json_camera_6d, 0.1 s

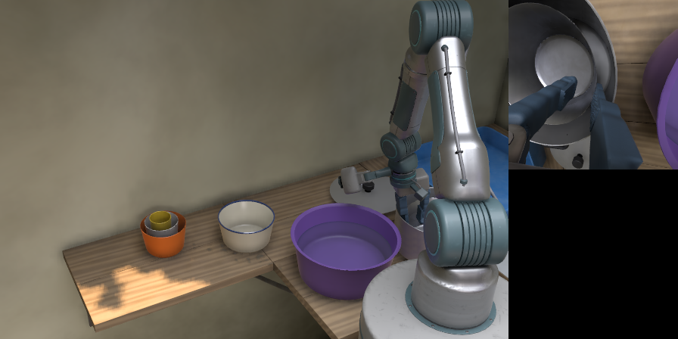R 408 141 1716, 19 83 52, -97 24 -2, 28. Base. Camera 1906, 0 -85 -52
{"arm": {"position": [0.408, 0.141, 1.716], "rotation": [0.143, 0.499, -0.855, -0.971, 0.237, -0.024], "gripper": 0.028}, "base": [0.000, 0.000, 0.000]}

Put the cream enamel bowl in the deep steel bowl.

{"arm": {"position": [0.404, 0.124, 1.705], "rotation": [0.143, 0.499, -0.855, -0.971, 0.238, -0.024], "gripper": 0.028}, "base": [0.000, 0.000, 0.000]}
